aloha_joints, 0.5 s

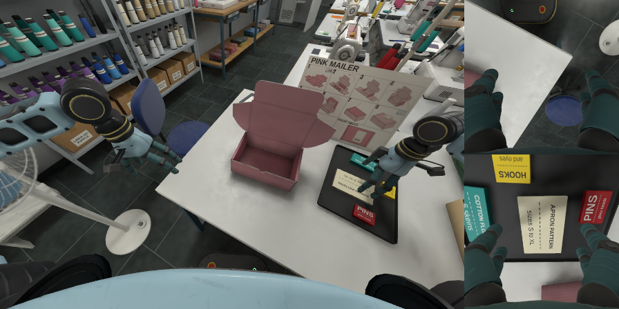R joints 122 89 -127 108 89 -85 -131, 398 -438 880, 0 0 -100, -87 50 0, 104, tips 19 -60 131, 19 60 131, -19 61 131, -19 -61 131. L joints 97 79 -90 131 102 -87 -39, 360 242 951, 0 -17 -98, 0 98 -17, 112, tips 19 66 131, 19 -66 131, -19 -66 131, -19 66 131. Torso joints 642. Base. Head 3 53. Camera 126 4 1334, 60 3 -80, 6 -100 0
[1.698, 1.387, -1.565, 2.282, 1.781, -1.515, -0.673, 1.00, 0.019, 0.066, 0.131, 0.019, -0.066, 0.131, -0.019, -0.066, 0.131, -0.019, 0.066, 0.131, 2.125, 1.561, -2.219, 1.893, 1.547, -1.477, -2.285, 0.93, 0.019, -0.060, 0.131, 0.019, 0.060, 0.131, -0.019, 0.061, 0.131, -0.019, -0.061, 0.131, 0.642, 0.000, 0.000, 0.000, 0.056, 0.924]

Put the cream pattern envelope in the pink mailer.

[1.698, 1.387, -1.565, 2.282, 1.781, -1.515, -0.673, 1.00, 0.019, 0.066, 0.131, 0.019, -0.066, 0.131, -0.019, -0.066, 0.131, -0.019, 0.066, 0.131, 2.011, 1.494, -2.275, 1.871, 1.523, -1.308, -2.254, 0.94, 0.019, -0.060, 0.131, 0.019, 0.060, 0.131, -0.019, 0.061, 0.132, -0.019, -0.061, 0.132, 0.642, 0.000, 0.000, 0.001, 0.057, 0.921]
